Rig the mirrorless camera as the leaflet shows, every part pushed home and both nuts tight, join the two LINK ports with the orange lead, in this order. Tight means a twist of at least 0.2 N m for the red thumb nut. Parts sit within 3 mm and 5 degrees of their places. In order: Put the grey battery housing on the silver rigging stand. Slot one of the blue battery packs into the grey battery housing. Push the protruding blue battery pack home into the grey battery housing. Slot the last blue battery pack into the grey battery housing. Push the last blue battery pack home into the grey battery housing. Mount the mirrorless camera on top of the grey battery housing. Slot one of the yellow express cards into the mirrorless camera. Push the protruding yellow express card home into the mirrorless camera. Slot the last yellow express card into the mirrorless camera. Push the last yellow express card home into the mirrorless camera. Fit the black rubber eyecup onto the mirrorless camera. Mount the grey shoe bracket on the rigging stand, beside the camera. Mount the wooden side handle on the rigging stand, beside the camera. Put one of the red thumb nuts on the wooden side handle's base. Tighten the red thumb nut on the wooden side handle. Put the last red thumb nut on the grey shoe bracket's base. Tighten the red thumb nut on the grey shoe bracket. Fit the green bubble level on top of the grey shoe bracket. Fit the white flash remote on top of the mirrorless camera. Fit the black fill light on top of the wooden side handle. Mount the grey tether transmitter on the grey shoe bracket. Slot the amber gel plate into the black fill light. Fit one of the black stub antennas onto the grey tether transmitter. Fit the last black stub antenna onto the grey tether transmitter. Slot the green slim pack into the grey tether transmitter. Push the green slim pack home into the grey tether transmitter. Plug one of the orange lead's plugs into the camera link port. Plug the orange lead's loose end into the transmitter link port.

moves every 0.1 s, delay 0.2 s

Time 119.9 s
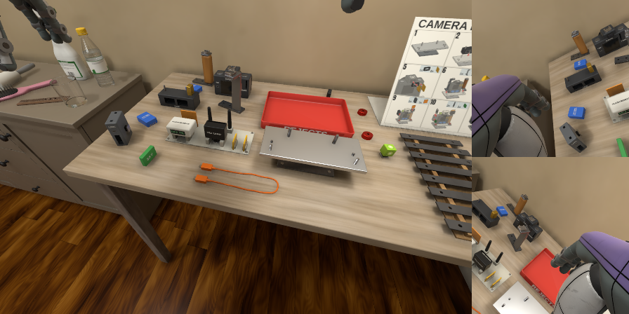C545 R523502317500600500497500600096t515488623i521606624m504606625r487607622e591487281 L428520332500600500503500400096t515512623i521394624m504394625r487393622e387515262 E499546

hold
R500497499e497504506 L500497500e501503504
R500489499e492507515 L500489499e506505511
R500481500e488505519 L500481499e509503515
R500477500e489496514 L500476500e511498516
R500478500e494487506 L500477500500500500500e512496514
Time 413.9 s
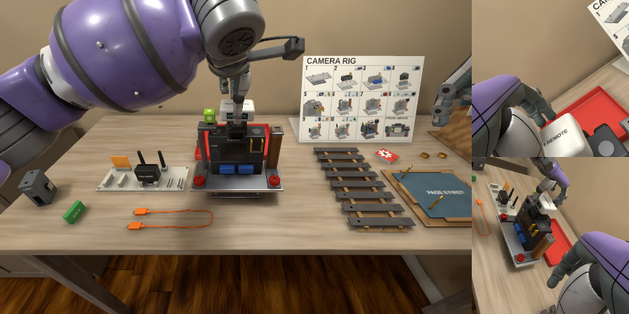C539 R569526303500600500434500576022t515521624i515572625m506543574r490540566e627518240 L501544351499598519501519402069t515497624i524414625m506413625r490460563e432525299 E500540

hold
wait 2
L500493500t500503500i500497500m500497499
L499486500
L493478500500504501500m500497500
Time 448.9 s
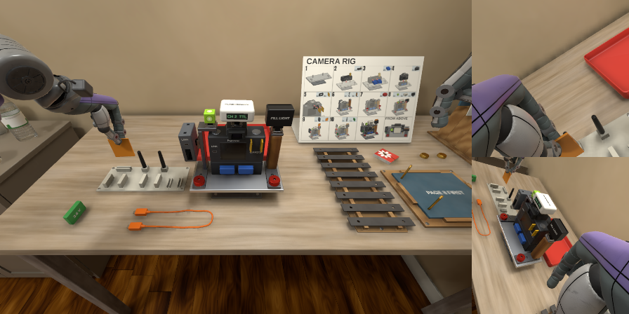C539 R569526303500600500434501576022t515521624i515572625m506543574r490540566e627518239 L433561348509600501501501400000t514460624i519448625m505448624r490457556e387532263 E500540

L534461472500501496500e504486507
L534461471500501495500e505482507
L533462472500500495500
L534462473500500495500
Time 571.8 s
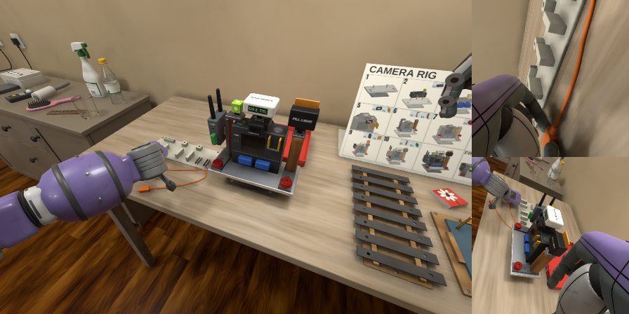C539 R571524304500600500435500576022t515521624i515572625m506543574r490540566e627518240 L429605370435573521476507403006t517469606i518440609m506457574r490460566e407559278 E500540

Lt501491496i502509494
Lm500500497r500500497
Lt501490495i502512494m500500497r500500497
Lm500500497
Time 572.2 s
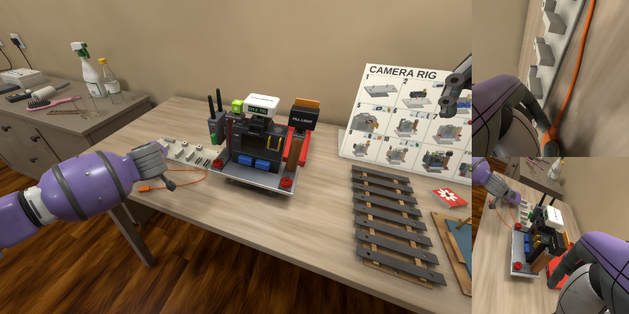C539 R571524304500600500435500576022t515521624i515572625m506543574r490540566e627518240 L429605370435573521476507403005t518468606i518440608m506457571r490460563e407559278 E500540

Lm500500497r500500497
Lt501490495m500500497r500499497
hold
Rt505502501i499504500m500500502 Lm500500497r500499497
Rt528515498i500520499m500500514r500499507
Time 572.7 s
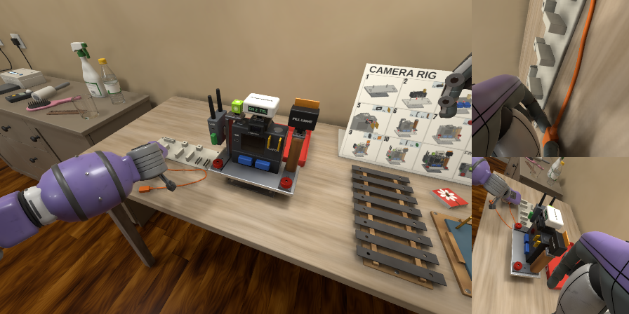C539 R571524304500600500435500576022t515521624i515572625m506543574r490540566e627518240 L429605370435573521476507403005t518468606i518440608m506457567r490459559e407559278 E500540

Rt548535486i501547490m498529546r498508533
Rt547554469i507557479m497581544r495549553 Lm500499498r500499499
Rt522562457i509545477m499602515r492593532
Rt495551462i509526481m501578486r492592501
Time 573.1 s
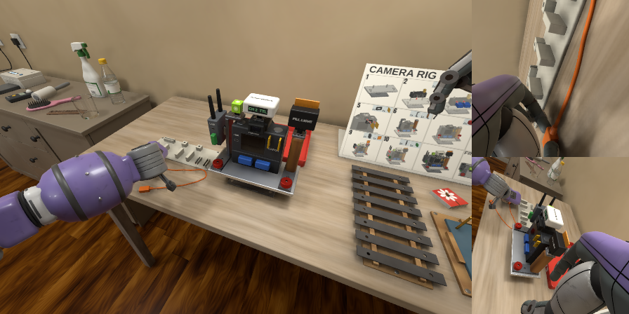C539 R571524304500600500435500576022t553542619i515605622m505553608r490541588e627518240 L429605370435573521476507403005t518468606i518440608m507457565r490458557e407559278 E500540

Rt486531476i506511490r498556481
Rt493510491i502501500m500507494
Rt497495505i495478518m499479513r502496503
Rt494479513i491445529m499431515r503455518
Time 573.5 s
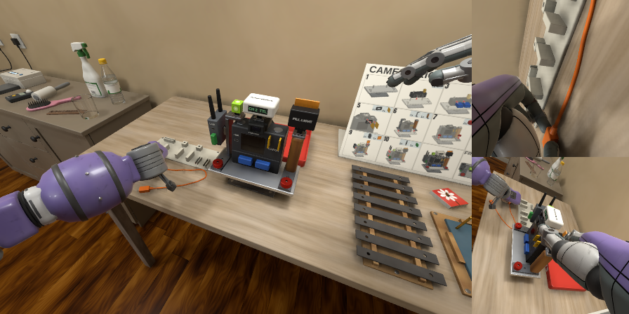C539 R571524304500600500435500576028t561602575i526642599m505647608r482639604e627518240 L429605370435573521476507403005t518468606i518440608m507456563r490457556e407559278 E500540

Rt483465513i492420522m501404482r506412499
Rt471457503i497430507m503423455r507413462
Rt471462494i501457497m502465454r505448450
Rt479475493i501484497m501493478
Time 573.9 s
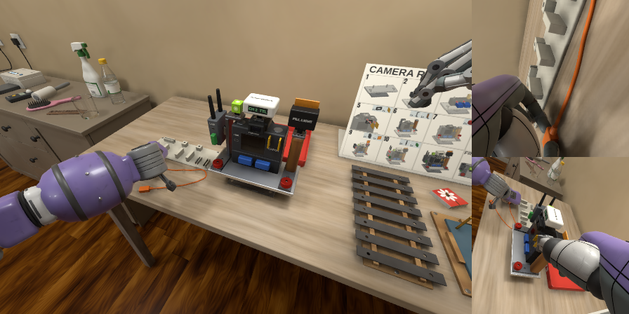C539 R571524304500600500435500576000t548577588i516576629m505561610r487571615e627518240 L429605370435573521476507403005t518468606i518440608m507456563r490457556e407559278 E500540

Ri500495499m500499492
Rt496497499i500496499r500500494
Rt498498499i500498499r500500495 L500497500499501500500
L500492500498502500500
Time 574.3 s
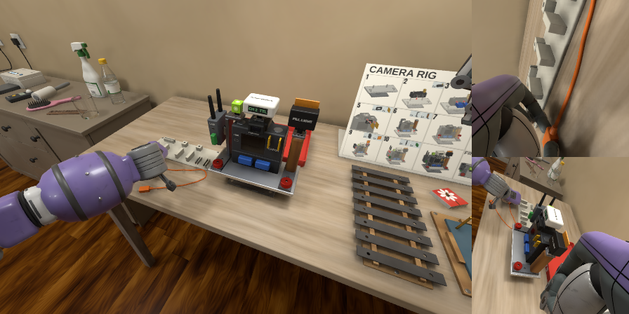C539 R571524304500600500435499576000t523545581i517549625m506544575r490540571e627518240 L429605370435573521476507403005t518468606i518440608m507456563r490457556e407559278 E500540

L506487497497506500500
L517486492497512500500
Ri500502501 L527489486498518501500e488491494
Ri500502501 L533493483499521501500
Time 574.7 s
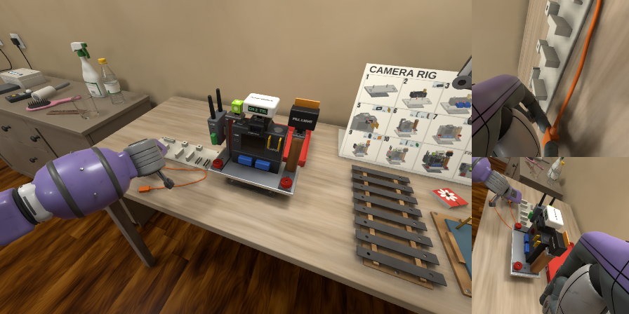C539 R571524304500600500435500576000t522544580i518546624m506544574r490540566e627518240 L431602369436574523470504405005t518468606i518440608m507456563r490457556e405557278 E500540

L535495481500523500500
L537495480500525499500
L527495484500520500500
L514497492
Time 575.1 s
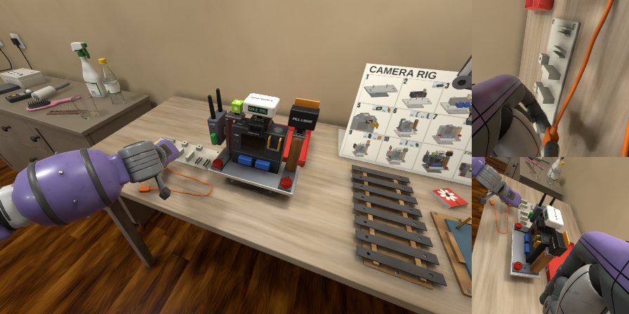C539 R571524304500600500435500576000t521544580i518547624m506544574r490540566e627518240 L445598363446573541443503418005t518468606i518440608m507456563r490457556e400555274 E500540

Re500505505
L500501501499500499500
Re500507508 L500500500
hold
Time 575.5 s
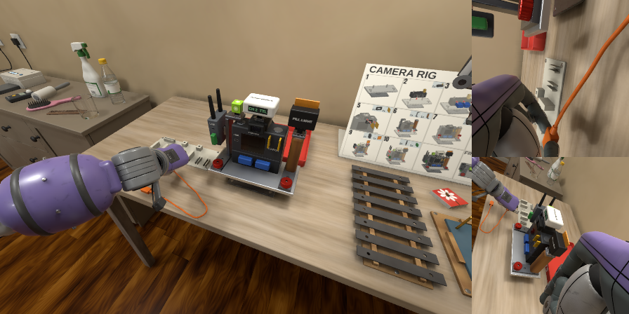C539 R571523304500600500435499576000t521544580i518547624m506544574r490540566e626519242 L451597360451573548432503427005t518468606i518440608m507456563r490457556e399554273 E500540

Re500507508
Re499508509
Re499509510
Re498510510 Le500501499
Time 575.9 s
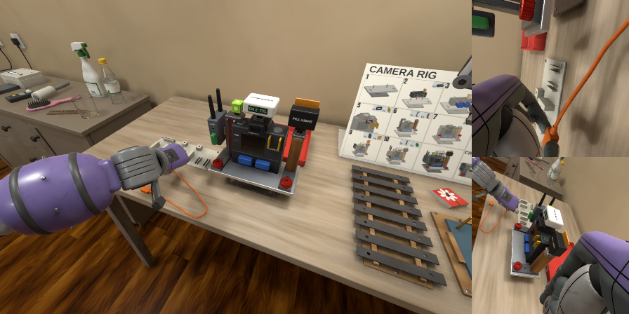C539 R571523304500600500435499576000t521544580i518548624m506544574r490540566e626522245 L451597360452574547432503427005t518468606i518440608m507456563r490457556e399554273 E500540

Re497511512 Le500500499
Re496512513
Re495514516 Le500497501
R499500501e493514519 L501500499500501500500
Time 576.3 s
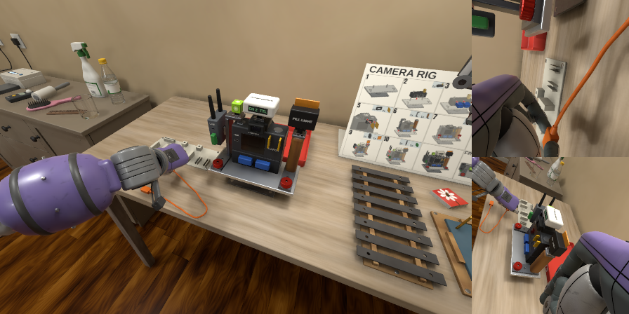C539 R571524304499600500435499576000t521544580i518548624m506544574r490540566e625527249 L451597360452574547432503427005t518468606i518440608m507456563r490457556e399555273 E500540

R490502506505499496500e491511522 L511496494501510500500
R479504512510498492500e490507524 L524495486500520500500
R466505520516497487500e485502532 L528489482500525500500
R457508527520496484500 L526488481500526500500
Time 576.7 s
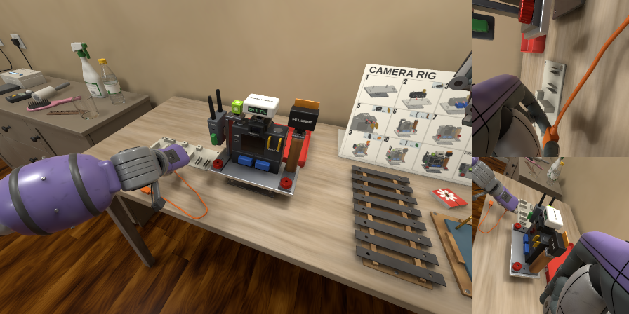C539 R568525306503600505434498575000t521544580i518548624m506544574r490540566e621532257 L454597358456573552426503433005t518468606i518440608m507456563r490457556e397553272 E500540

R452510530523496482500 L521485483500526500500
R452510530524496483500 L518483483499526500500
R451510530524495482500 L518479484499527500500
R451511529524495482500 L520478485500527500500
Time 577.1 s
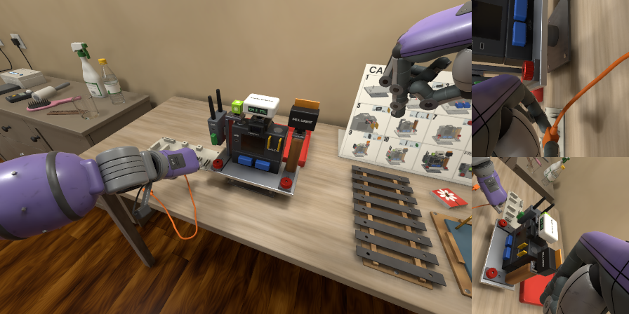C539 R552528318524591533429493571000t521544580i518548624m506544574r490540566e611533274 L466592351477573564407502464005t518468606i518440608m507456563r490457556e393546269 E500540

R453514527524495482500 L525477488500525499500
R454518524524495481500 L532476490500524499500
R456526515524496481500 L536476492499524500500
R458534505524496481500 L537477493499523500500
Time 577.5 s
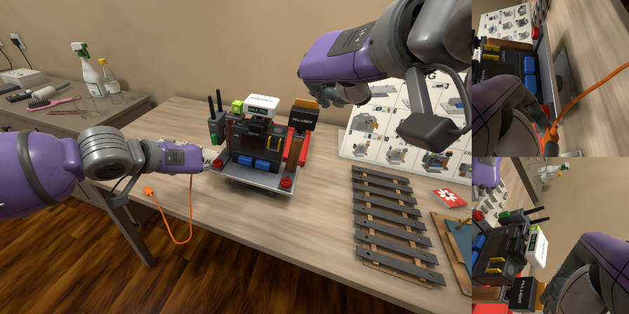C539 R533532330541566563423489562000t521544580i518548624m506544574r490540566e596535288 L476582346502573568400503501005t518468606i518440608m507456563r490457556e393537272 E500540

R463543492522497481500 L536478498499521500500
R470545482520498483500 L532482504500517500500
R473549478519499484500 L527488513500512500500e524499522
R476549480518499484500e468535502 L518495520e521500518
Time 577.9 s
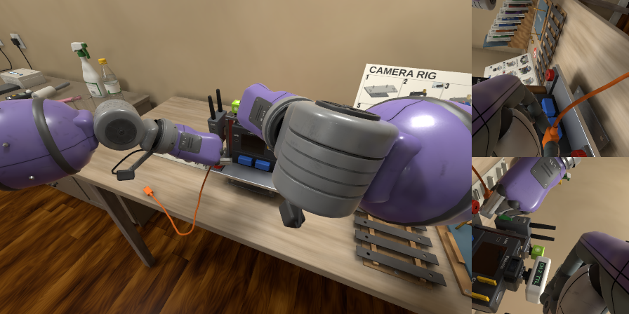C539 R516545331551531581417491555000t521544580i518548624m506544574r490540566e582545295 L492573344523574564405502531005t518468606i518440608m507456563r490457556e401535281 E500540

R477548491520499482500e474543494 L510499519e516501513
R478545504521500481500e482545486 L506500514500500499500e510502509
R481534519518500484500e489537485 L503500508
R484522529514500488500e494525488
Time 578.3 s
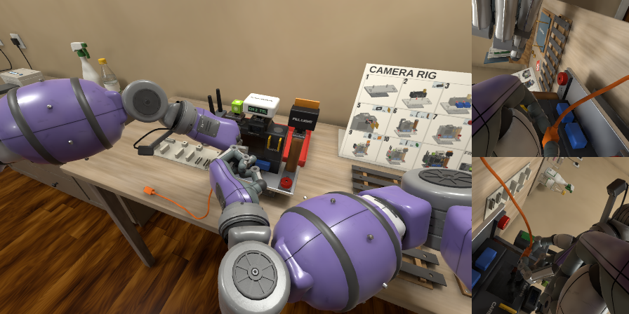C539 R506563325552494585415496552000t521544580i518548624m506544574r490540566e570561293 L499571351527574561408502538005t518468606i518440608m507456563r490457556e408534286 E500540

R489511528508500493500e496512494
R493503520
R497499511
hold
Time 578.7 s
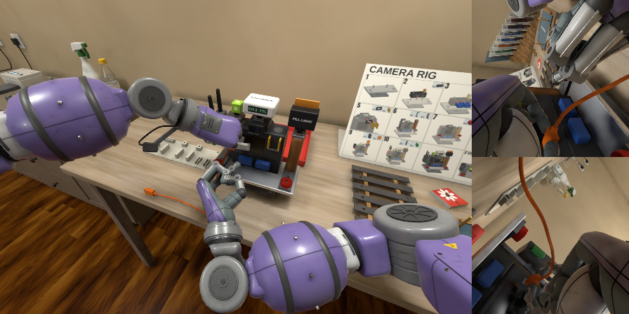C539 R500571335551472581415500553000t521544580i518548624m506544574r490540566e568568290 L499571353528574561408503538005t518468606i518440608m507456563r490457556e408535287 E500540

hold
hold
hold
hold
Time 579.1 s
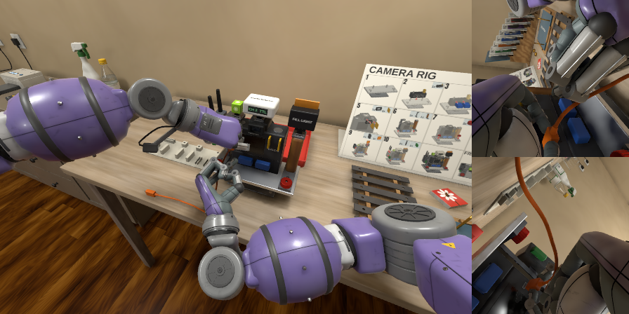C539 R500571337551473582415500553000t521544580i518548624m506544574r490540566e568568290 L499571353528574562408503538005t518468606i518440608m507456563r490457556e408535287 E500540

hold
R499500500 Lt499490495m500499500r500499500
hold
hold
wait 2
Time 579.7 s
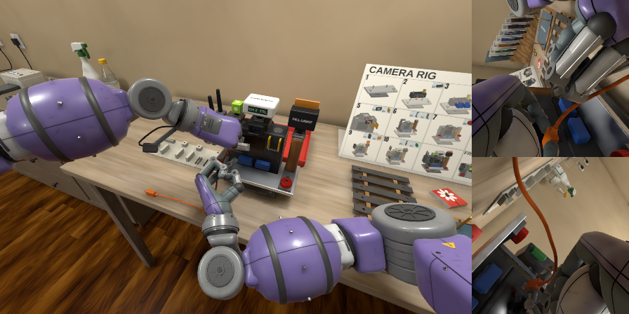C539 R499571337551473582415500553000t521544580i518548624m506544574r490540566e567568290 L499571353528574562408503538005t517468606i518440609m506455563r490457556e408535287 E500540

L500500501499499499500
L501501502498498497500
L501501502498497496500
L501500502498498496500
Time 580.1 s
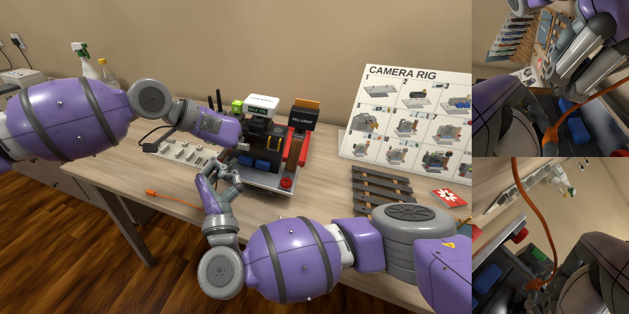C539 R499571337551473582415500553000t521544580i518548624m506544574r490540566e567568290 L499571353528574561407504537005t517467606i518440609m506455563r490456556e408535287 E500540

L501499502
L501500503499499499500
L501501503
L501502502500500500500
